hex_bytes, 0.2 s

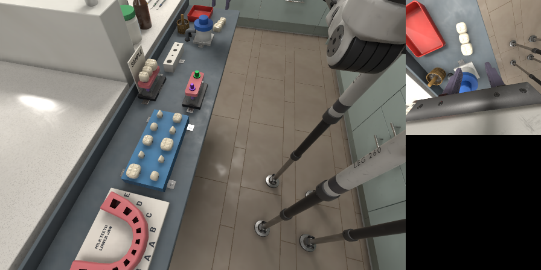R 73 413 936, -1 100 0, 91 0 -42, 52. Base. Camera 1403, -1 84 54, 100 1 0

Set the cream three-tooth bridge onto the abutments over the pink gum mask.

9A579583880080080086E800800800
